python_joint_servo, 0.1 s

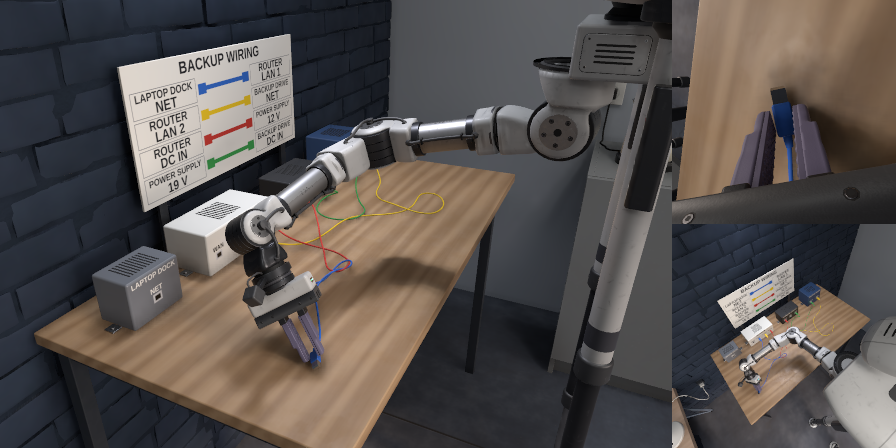R joints 5 78 -99 86 -66 80 -40, 544 380 21, -56 11 -82, 75 48 -44, 16. Torso joints 667. Base. Camera 175 995 597, 42 -80 -43, -89 -46 -1
arm.servo_j([0.079, 1.367, -1.722, 1.504, -1.155, 1.392, -0.696])
arm.gripper.move(0.016)
torso.move(0.667)
base.move(0.000, 0.000, 0.000)

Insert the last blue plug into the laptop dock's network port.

arm.servo_j([0.175, 1.352, -1.731, 1.646, -1.247, 1.257, -0.685])
arm.gripper.move(0.014)
